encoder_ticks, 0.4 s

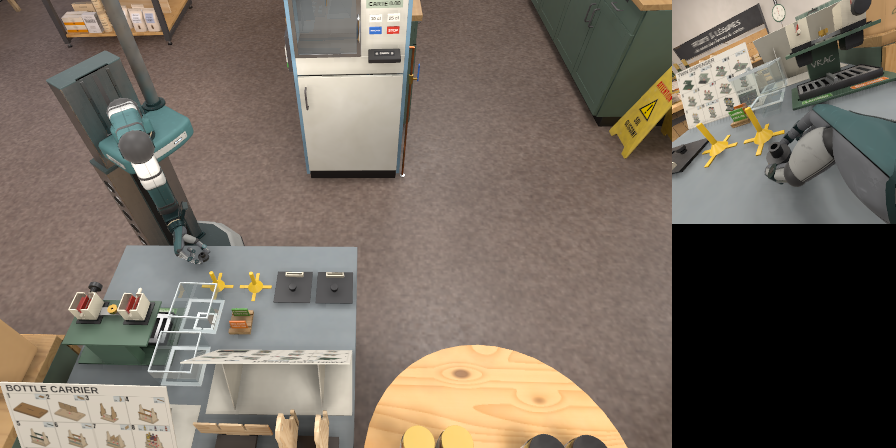R joints 23 69 131 -88 72, 498 -142 800, 84 27 -48, 31 -95 -1, 19, tips 15 22 124, 15 68 125, 7 44 64. Torso joints 664. Base. Camera 1501 -547 2067, -43 48 -76, 79 61 -5
2305,2835,3540,1051,2870,19,15,22,124,15,68,125,7,44,64,664,0,0,2048

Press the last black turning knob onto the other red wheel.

2360,2611,3629,1358,2872,4,17,42,119,18,48,119,7,44,63,664,0,0,2048
